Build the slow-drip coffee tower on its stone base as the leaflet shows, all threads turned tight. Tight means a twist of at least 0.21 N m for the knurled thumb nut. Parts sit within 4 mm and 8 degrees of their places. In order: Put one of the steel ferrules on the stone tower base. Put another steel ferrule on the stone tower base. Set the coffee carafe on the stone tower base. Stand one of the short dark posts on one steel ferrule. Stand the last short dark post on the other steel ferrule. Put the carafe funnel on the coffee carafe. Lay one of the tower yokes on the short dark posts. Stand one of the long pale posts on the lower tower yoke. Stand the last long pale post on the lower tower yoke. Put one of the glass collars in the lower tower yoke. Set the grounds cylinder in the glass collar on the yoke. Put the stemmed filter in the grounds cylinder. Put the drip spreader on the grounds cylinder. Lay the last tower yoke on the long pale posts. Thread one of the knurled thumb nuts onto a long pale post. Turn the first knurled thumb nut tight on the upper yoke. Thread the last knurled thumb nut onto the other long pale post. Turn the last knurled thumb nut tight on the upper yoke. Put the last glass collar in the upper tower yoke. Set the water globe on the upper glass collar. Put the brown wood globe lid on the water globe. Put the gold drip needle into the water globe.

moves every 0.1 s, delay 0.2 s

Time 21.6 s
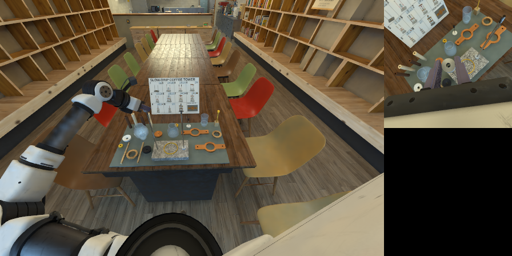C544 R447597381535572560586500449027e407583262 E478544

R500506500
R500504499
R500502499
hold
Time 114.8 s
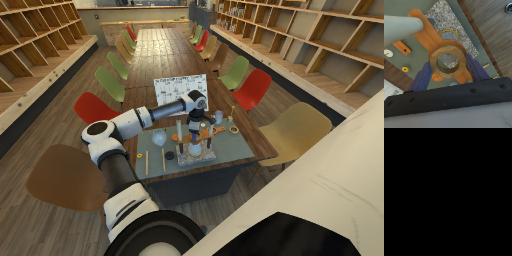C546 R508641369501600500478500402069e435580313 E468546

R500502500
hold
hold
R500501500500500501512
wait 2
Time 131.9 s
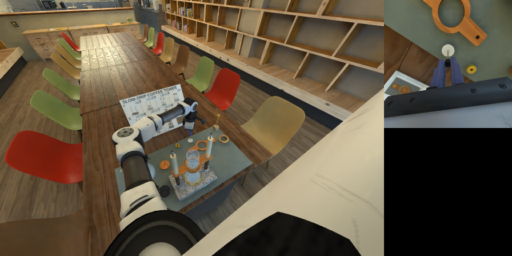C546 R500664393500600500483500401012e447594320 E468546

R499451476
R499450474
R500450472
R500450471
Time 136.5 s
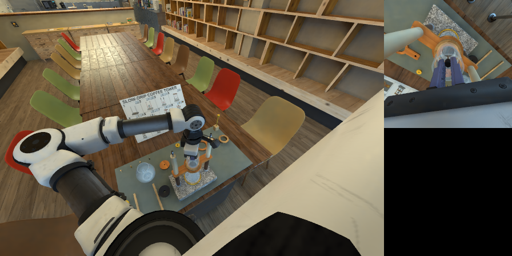C546 R503628327501600500483500401012e418568294 E468546

hold
hold
R500493500
R500482500
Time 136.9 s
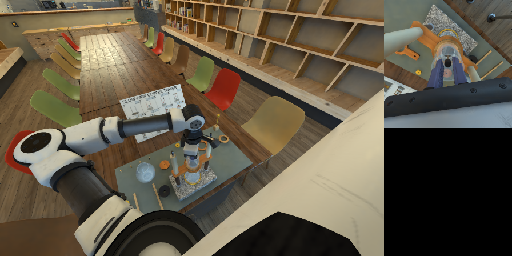C546 R503628327501600500483500401019e418569293 E468546

R498474502
R493474506
R483478514500500500540
R472481523500500498540
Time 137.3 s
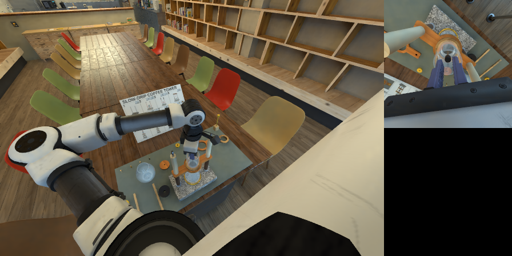C546 R503622327501600500483500401019e418566293 E468546

R463487525499500496540
R457495519499500495540
R453505508499500494540e479523463
R450513497499500493500
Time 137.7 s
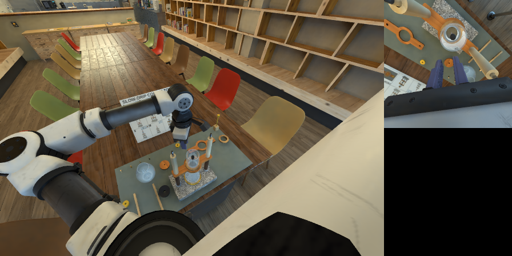C546 R493614334504600499483500402029e414565286 E468546

R451520489499500493500
R455524483499500492500
R464531478499500492500
R474540475498500492500
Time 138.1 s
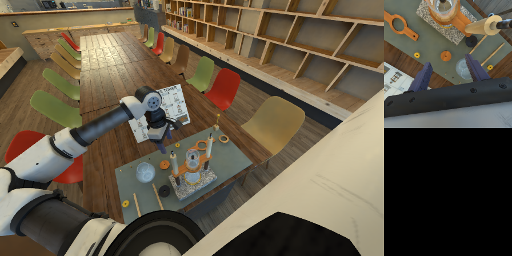C546 R473619335513599498483500402069e406575269 E468546

R485547475498500492500
R494550475498500492500
R501552476499500492500
R506552477499500492500e509537470
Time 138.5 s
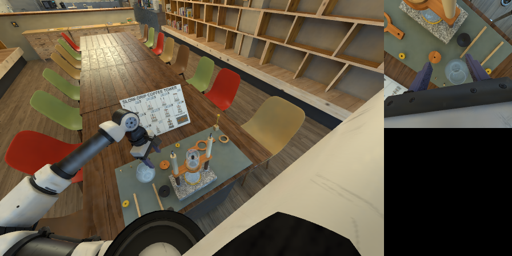C546 R461634325525597496483500402069e403589249 E468546

R510552477499500493500e511536473
R513551478498500494500e511532475
R513545481499500495500
R511536485499500496500
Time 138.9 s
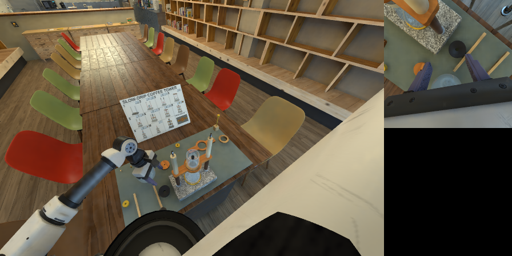C546 R463656316536593494483500402069e406605236 E468546

R507523490
R503510496
R501502499500500500500
hold
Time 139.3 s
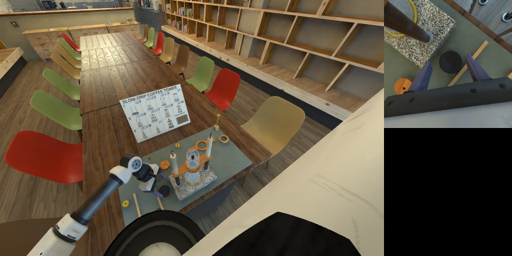C546 R467671309541591492483500402069e409613230 E468546

hold
R500510500
R500521500
R500524500
R500519500e505510499
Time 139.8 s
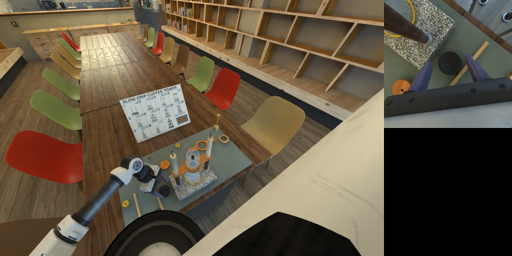C546 R467673309541591492482500402069e410613229 E468546

R500511500
R500504500
hold
R500499500500500500460
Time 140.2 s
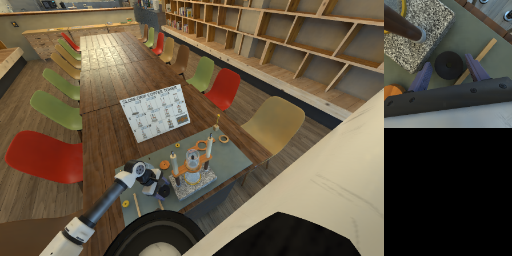C546 R468681309541591492482499402069e411617229 E468546

R500500500500500500460
R500500500500500500460
hold
hold
R500500500500500500460
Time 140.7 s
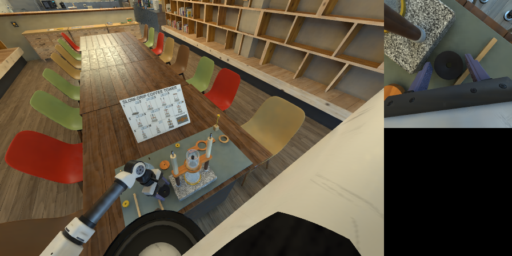C546 R467681309541591492482499402061e411617229 E468546

R500498500500500500490
R500489501500499500490
R499477502500499500490
R499464508500498500500
R499456515500498500500
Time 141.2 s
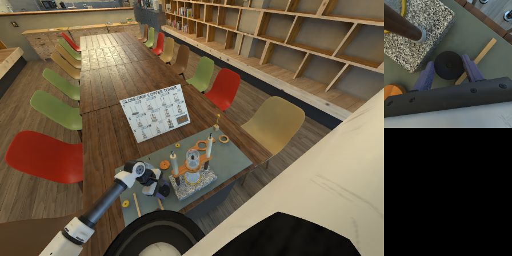C546 R467680309541591492483499401057e411616229 E468546

R499453524500497500500e491486522
R499454530500496499500e493488529
R500455534500495499500
R501456536500495500500
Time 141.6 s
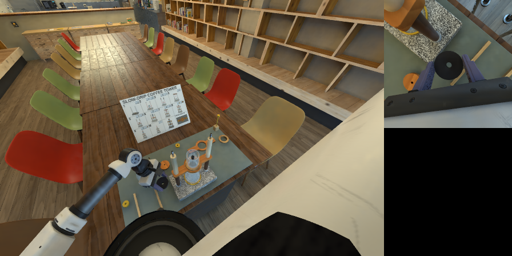C546 R467663315541591494486500401057e408610234 E468546

R505457536500495500500
R511457534500495500500
R519457529500495500500
R526457523501495500500
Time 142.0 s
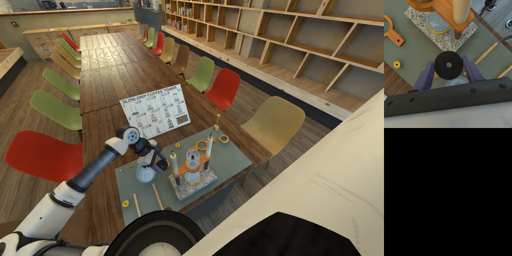C546 R468644329542591496493499400057e405603249 E468546

R532459517501495499500
R537461511500495499500
R539466503500495500500
R538471493500496500500
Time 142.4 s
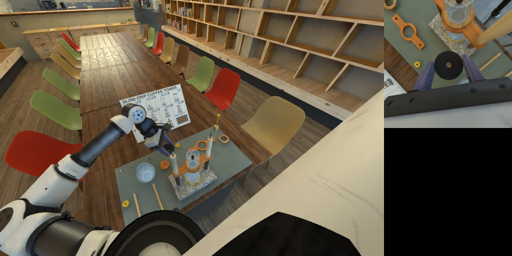C546 R478627339542591500500500400057e405593264 E468546

R532481480500497499500
R526489472500497499500
R517497470500497499500
R510501474
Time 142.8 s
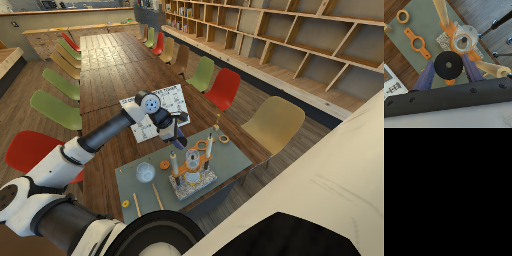C546 R493615336542591502506500400057e407585272 E468546

R504503484
hold
R500500499
hold
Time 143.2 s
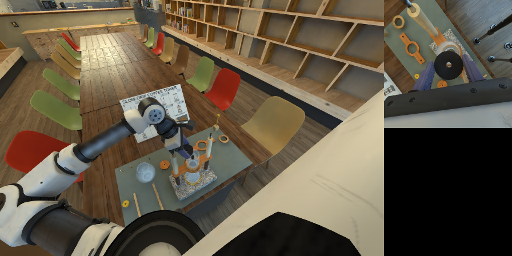C546 R498615326542590504509500400057e406585268 E468546

hold
hold
R507502501
R514503502
R517505502
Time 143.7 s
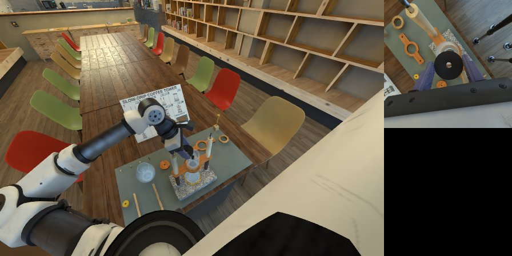C546 R498615326543590503508500400057e406586268 E468546

R515507502
R509507501
R503506500500499500500
R500506500
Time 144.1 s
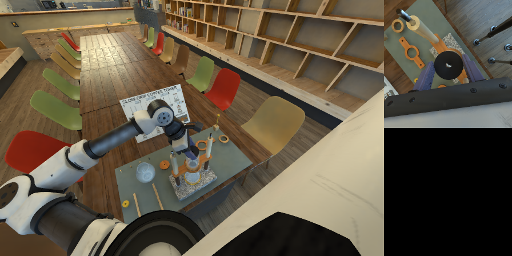C546 R504617327542591503508500400057e407585273 E468546

R500506500
R500506500
R500506500
hold
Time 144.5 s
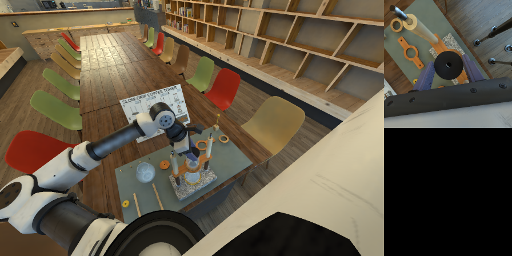C546 R505620327542591504509500400057e407586273 E468546

hold
hold
R500501500500500500512
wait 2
R500500500
hold
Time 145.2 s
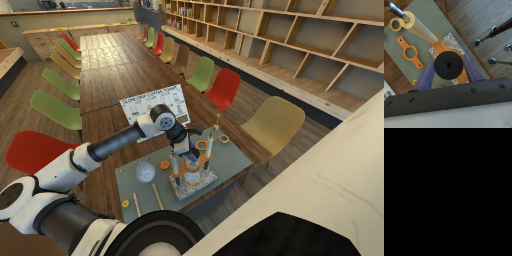C546 R505621327542591504509500400057e407587273 E468546

hold
R500495501
R500485502
R501480510500500500533
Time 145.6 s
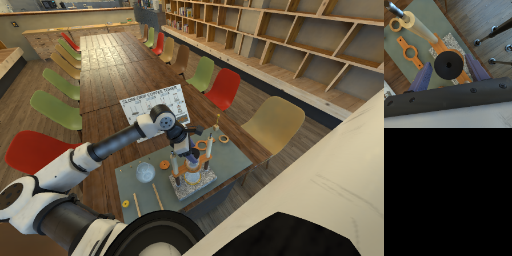C546 R505621327542591504509500400069e407587273 E468546

R504481524
R507487539500501501500
R509492549500501502500
R509501553500501504500
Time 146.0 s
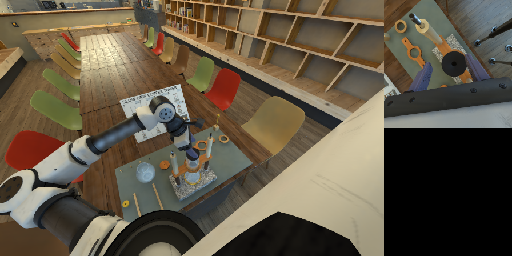C546 R505614331542590504509500400069e409583278 E468546

R509512552500501506500
R509525548500501508500
R509536543500501509500
R508543538500501510500
